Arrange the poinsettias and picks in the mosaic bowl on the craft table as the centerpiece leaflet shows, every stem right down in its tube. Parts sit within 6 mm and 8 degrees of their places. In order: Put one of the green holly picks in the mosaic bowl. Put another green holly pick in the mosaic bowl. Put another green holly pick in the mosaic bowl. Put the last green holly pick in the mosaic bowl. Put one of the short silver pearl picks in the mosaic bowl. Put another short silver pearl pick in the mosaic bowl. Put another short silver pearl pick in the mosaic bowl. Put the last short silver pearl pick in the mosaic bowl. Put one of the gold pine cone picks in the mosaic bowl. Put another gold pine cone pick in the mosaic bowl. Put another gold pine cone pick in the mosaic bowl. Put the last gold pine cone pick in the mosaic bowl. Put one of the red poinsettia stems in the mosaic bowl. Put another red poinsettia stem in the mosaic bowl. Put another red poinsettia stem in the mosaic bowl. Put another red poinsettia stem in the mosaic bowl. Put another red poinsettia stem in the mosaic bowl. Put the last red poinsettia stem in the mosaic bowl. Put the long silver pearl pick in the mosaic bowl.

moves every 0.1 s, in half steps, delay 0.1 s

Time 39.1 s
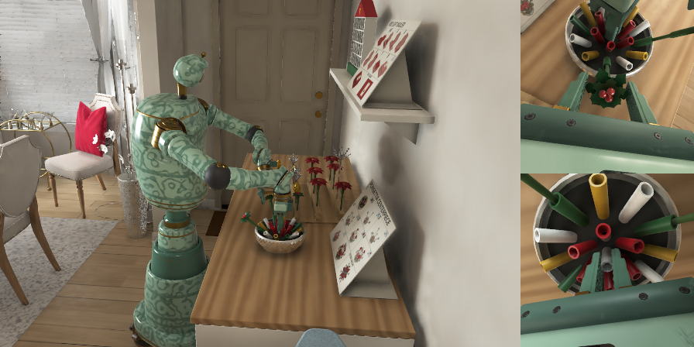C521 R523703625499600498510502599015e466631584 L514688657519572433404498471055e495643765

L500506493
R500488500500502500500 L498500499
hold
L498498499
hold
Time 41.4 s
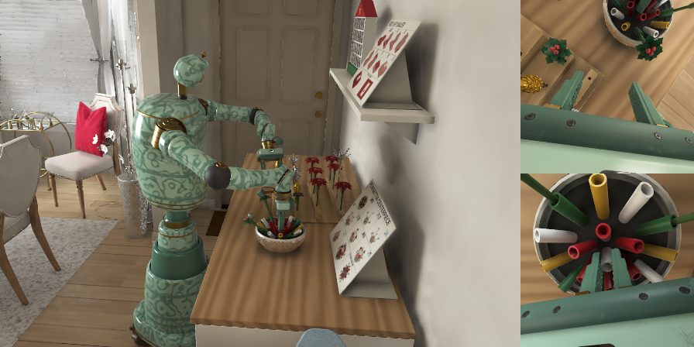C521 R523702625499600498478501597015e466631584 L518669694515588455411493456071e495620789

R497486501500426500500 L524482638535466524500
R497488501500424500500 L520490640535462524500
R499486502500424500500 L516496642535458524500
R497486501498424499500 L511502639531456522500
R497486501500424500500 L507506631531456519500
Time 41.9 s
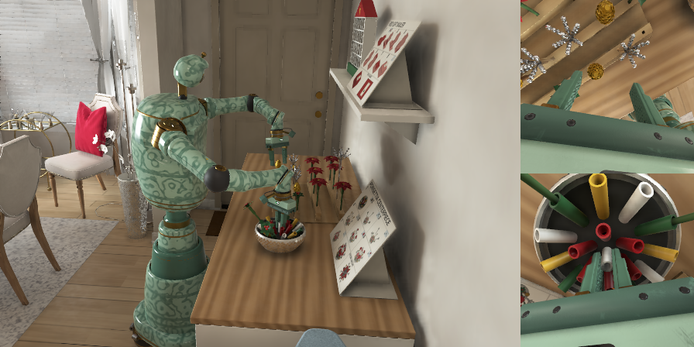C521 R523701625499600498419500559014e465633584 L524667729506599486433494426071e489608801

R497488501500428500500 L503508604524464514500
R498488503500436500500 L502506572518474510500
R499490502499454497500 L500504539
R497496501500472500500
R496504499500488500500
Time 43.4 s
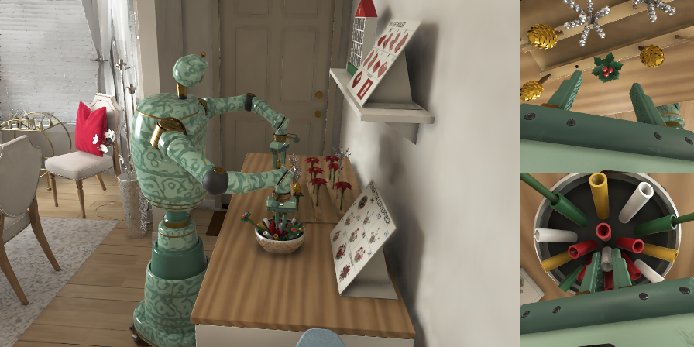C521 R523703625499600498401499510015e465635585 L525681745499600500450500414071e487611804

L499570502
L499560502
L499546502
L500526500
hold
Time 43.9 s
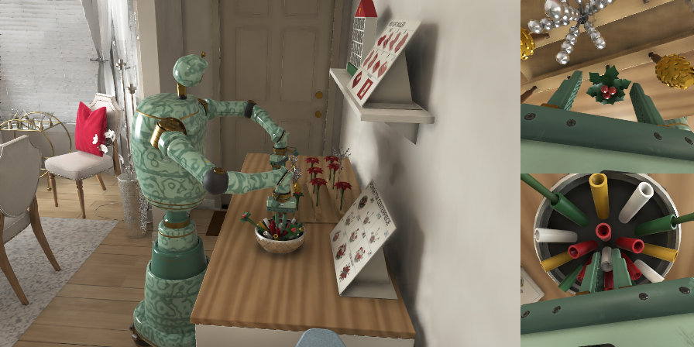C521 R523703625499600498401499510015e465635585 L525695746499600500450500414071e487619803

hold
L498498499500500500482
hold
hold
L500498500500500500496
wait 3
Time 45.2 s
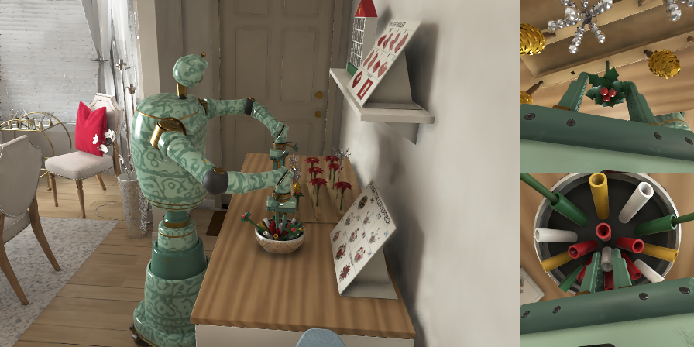C521 R523703625499600498401499510015e465636585 L525684746500600500450500414054e487613804

L492418490497504501500
L467434456492516497500
L441466420485528494500
L428492397478536492500
L428504385475540490500
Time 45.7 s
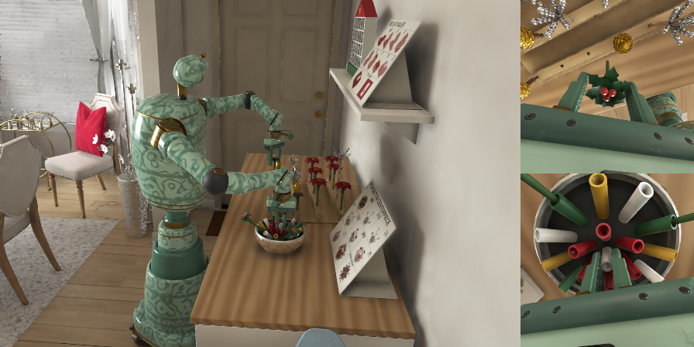C521 R523703625499600498401499510015e465636584 L514671732503599490435494424054e487608804

L439510378471540485500
L448508372468540483500
L468504366464538478500
L489500361459536474500
L510496361458532473500
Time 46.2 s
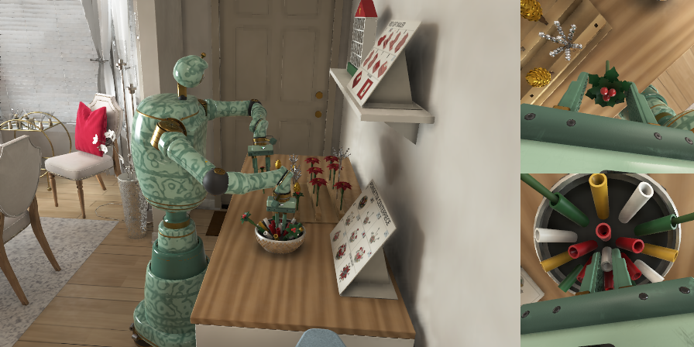C521 R523703625499600498401499510015e465636584 L504673698510591461412490454054e494619792

L528494364457528471500
L533504377462520474500
L530516392469514478500
L523528421481508485500
L516532448
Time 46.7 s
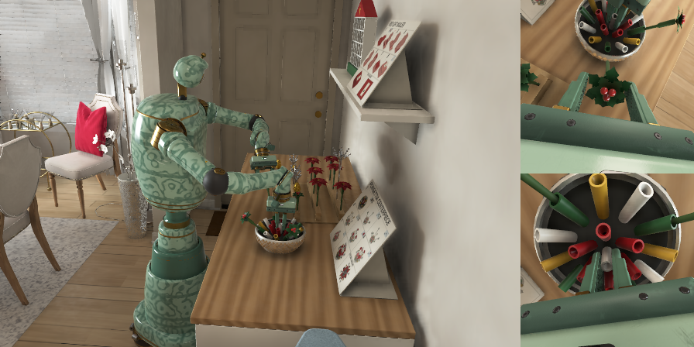C521 R523703625499600498401499510015e465636584 L511676669517574435404497472054e496634776

L507522476
L503508492498500499500
L500502500
hold
hold
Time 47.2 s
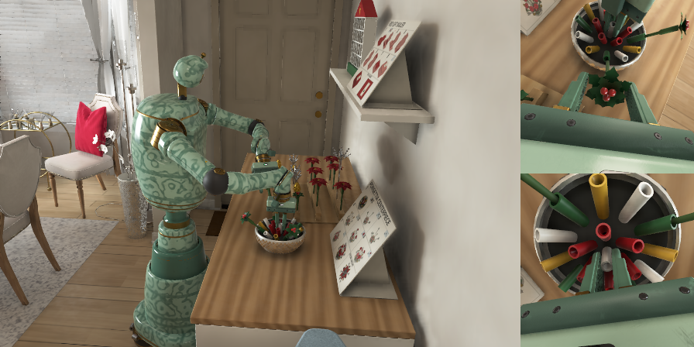C521 R523703625499600498401499510015e465636584 L512679666518573434404498472054e496637774

hold
L501502498
L502504497
L503506495
L505506493
L503508492
L503508492
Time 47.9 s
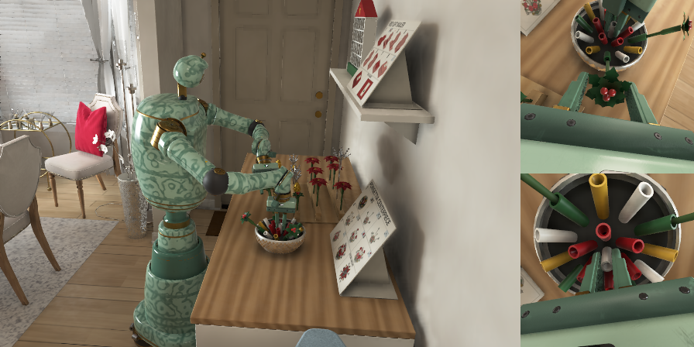C521 R523703625499600498401499510015e465636584 L512680664518573434404498472054e496638772

L502508494
L500508493
L501508491
L503508492
L502508494
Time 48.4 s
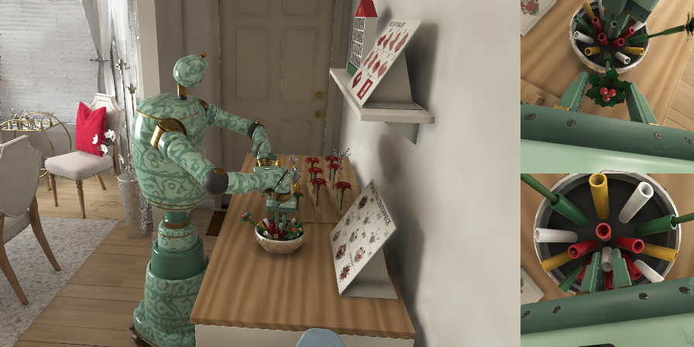C521 R523703625499600498401499510015e465636584 L513682662518573434404498472054e496639770

L500508493
L500508493
L501508491
L503506492
L503506492
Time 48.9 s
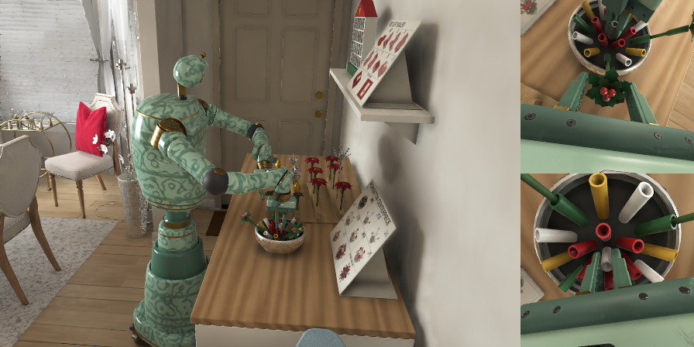C521 R523703625499600498401499510015e465636584 L514685660518573434404498472054e496641768

L502508494
L500508493
L501506491
L501508491
L502508494
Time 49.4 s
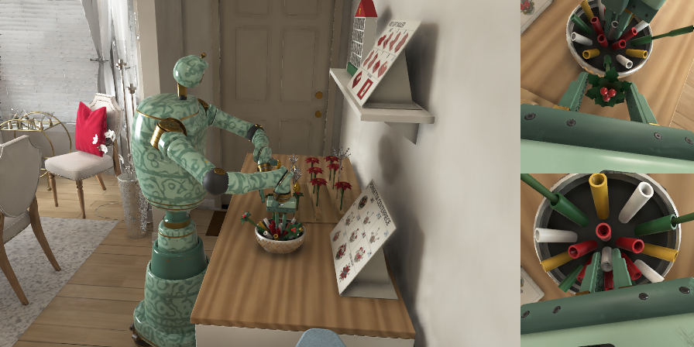C521 R523703625499600498401499510015e465636584 L514687658518573434404498472054e495642765

L502508494
L500508493
L500508493
R500488500500504500500 L500500500
hold
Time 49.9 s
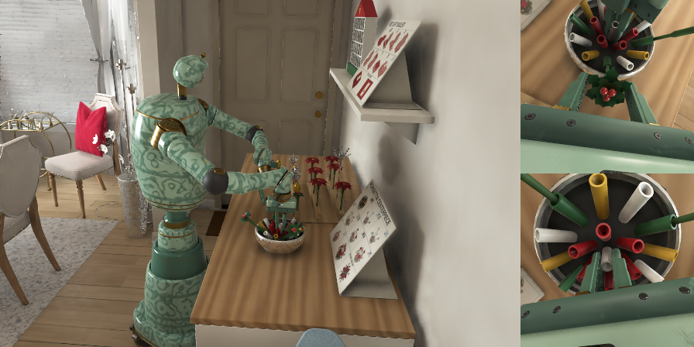C521 R523703625499600498401499510015e465636584 L514688657518573434404498472054e495643764

R500488500500502500500
hold
hold
hold
L497498501500500500513
hold
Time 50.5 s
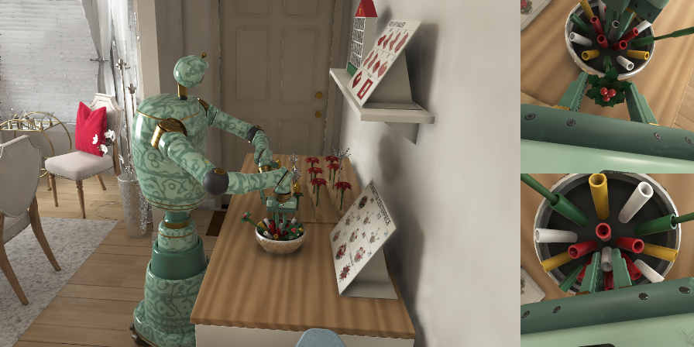C521 R523703624499600498401499512015e465636584 L515688657518573434404498472057e495643764

hold
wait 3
L496498502
L493484517
L489464534
L486442551506496502500
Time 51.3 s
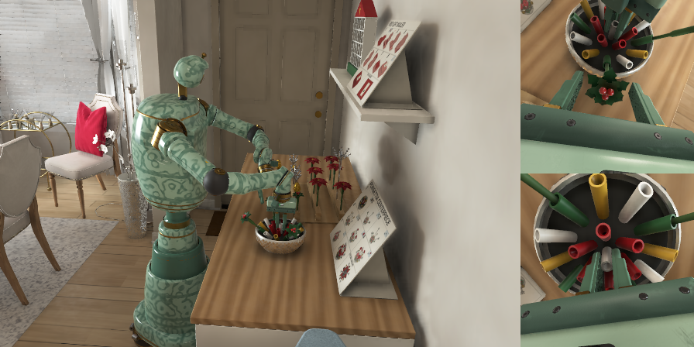C521 R523703624499600498401499512015e465636584 L514685660518573434404498472067e496641768

L486430563512490504500
R497484501500492500500 L498438559525476510500
R497478501500478500500 L519454550537462513503
R499478502500458500500 L550466547540450520500
R499482502500442500500 L575476549536444522500
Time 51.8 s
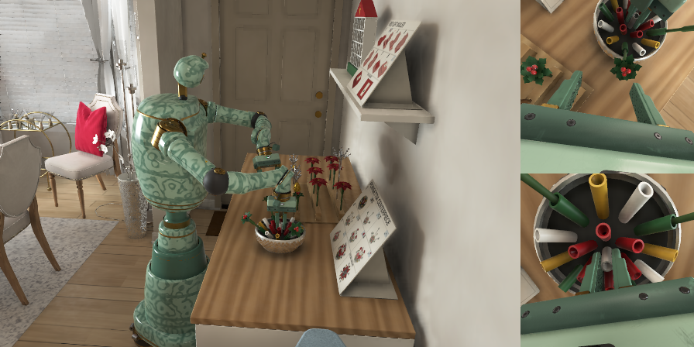C521 R523701624499600499400499495015e465635584 L518672674524588458415499448070e500622769

R498486503500430500500 L595482553529440522500
R498486503498426499500 L602486553522442520500
R497486501499424497500 L586490545514454515500
R497488501500422500500 L563494531510466510500
R497486501500424500500 L534496518507480505500
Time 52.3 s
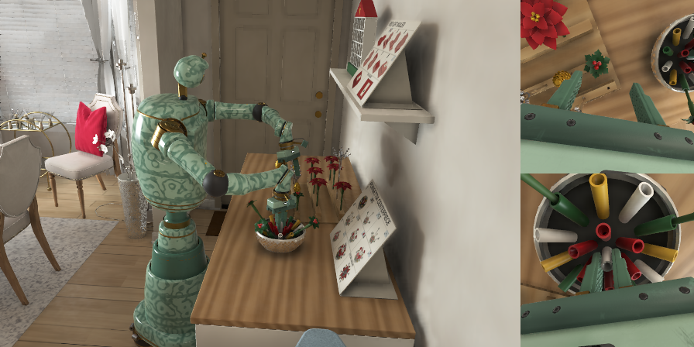C521 R523702624499600498427498432015e464638584 L541669685521597486446499416070e502613759

R499486502500424500500 L512496508
R497486501500428500500
R496486502498434499500
R496490502499448497500
R499496502500466500500
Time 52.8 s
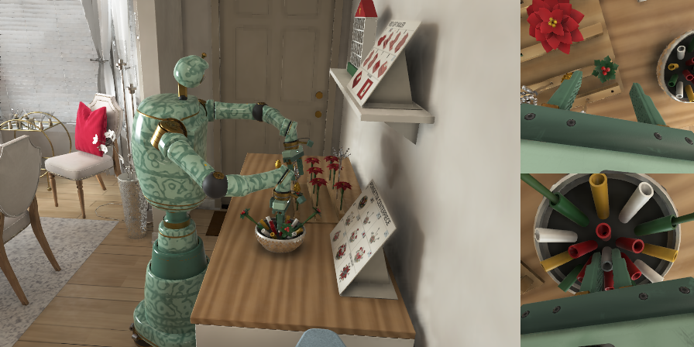C521 R523702625499600498482498402015e463639585 L543669686521597488449500414070e502612758

R497502501500484500500
R497506501500494500500
R497506501
hold
hold
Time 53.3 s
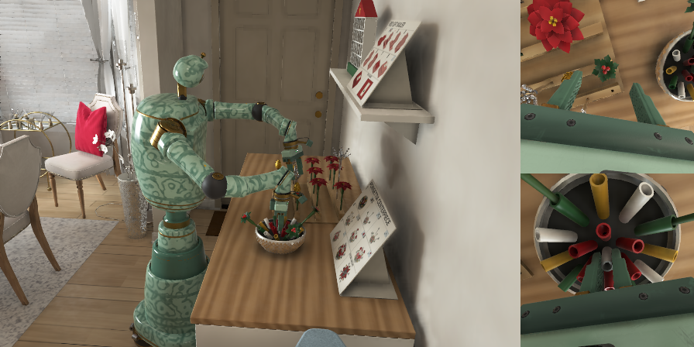C521 R523703625499600498489498401015e464640586 L542669686521597488449500414070e502612758

hold
L509518497
L520540492
L517558492
L507566497
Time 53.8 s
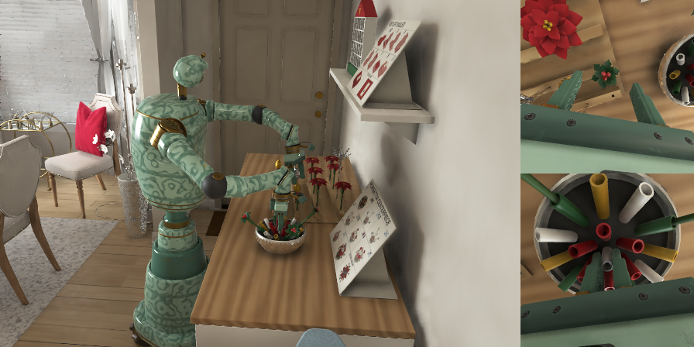C521 R523703625499600498489498401015e464640586 L545676685521597488449500414070e501617755

L500572500498500499500
L499572502
L500562500
L500548500
L498528499
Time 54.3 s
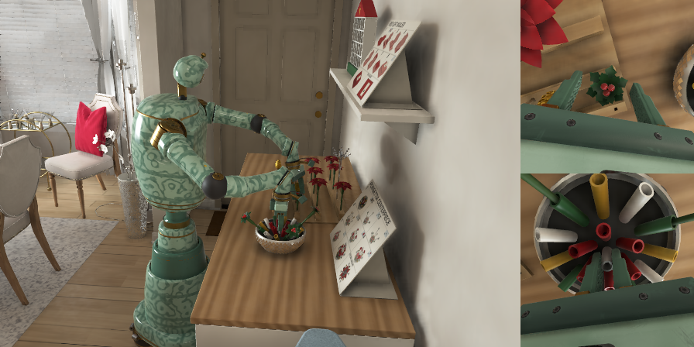C521 R523703625499600498489498401015e464640586 L546693685521597487449500414070e500627754

hold
hold
L500498500500500500482
hold
hold
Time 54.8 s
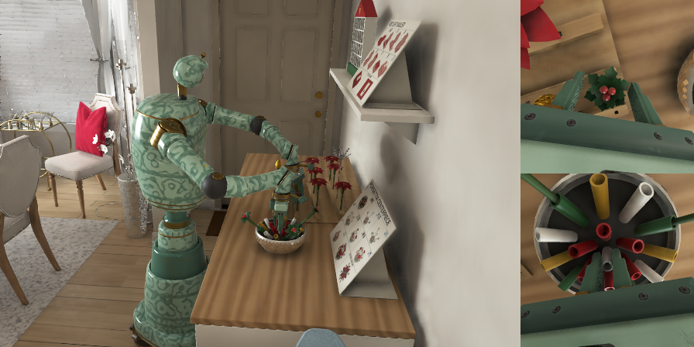C521 R523703625499600498490498401015e464640586 L545695684521597487449500414055e500628753

L499498502500500500496
hold
hold
hold
L500480500e503480502
L500458500
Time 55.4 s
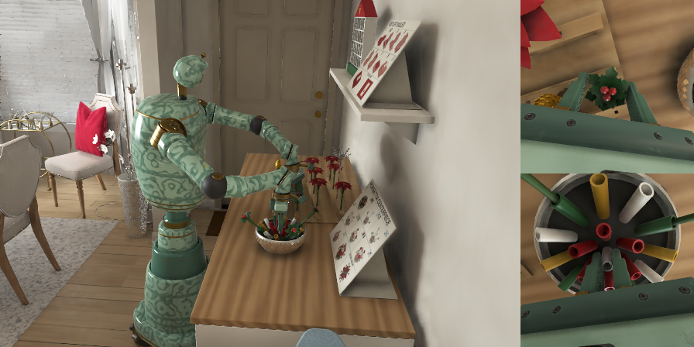C521 R523703625499600498490498401015e464640586 L545694685521597487449500414054e500627754

L500446500
L500444500
L500432500
L493426500497502498500
L463444494486510485500
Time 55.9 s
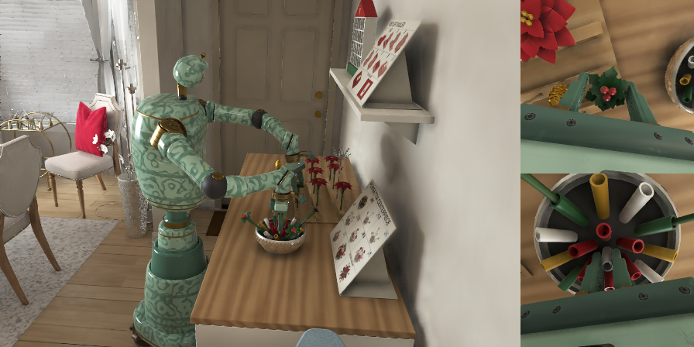C521 R523703625499600498490498401015e464640586 L545679684521597487449500414054e502617757

L426474488473520472500
L400502482463526462500
L391518476456528462500
L397512466446522473500
L411498456440514488500
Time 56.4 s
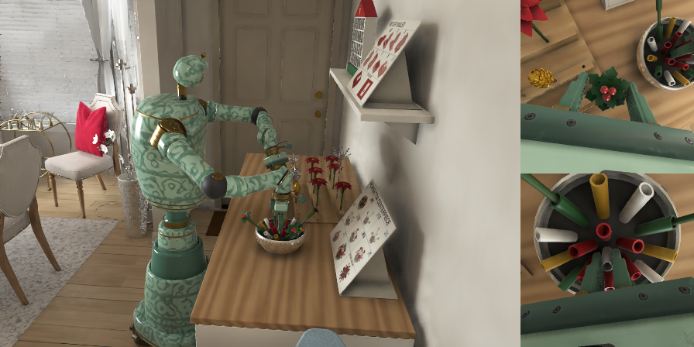C521 R523703625499600498490498401015e464640586 L524675681541579455433492426054e497628779

L441492445442508504500
L468496437448504515500
L489512442467502513500
L501526457484502506500
L501520477
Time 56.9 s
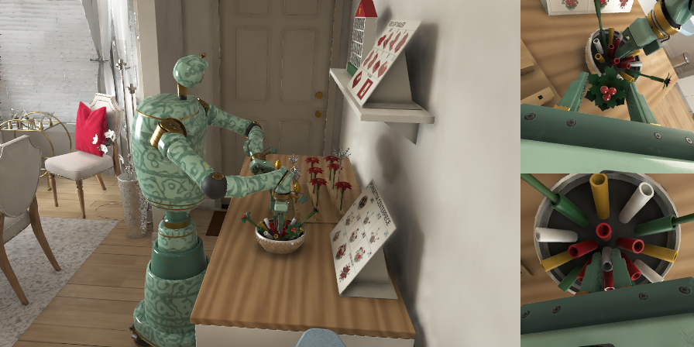C521 R523703625499600498490498401015e464640586 L513676667535556425432461439054e492645779

L500508493
L500502500
hold
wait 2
L500500500
L501502496
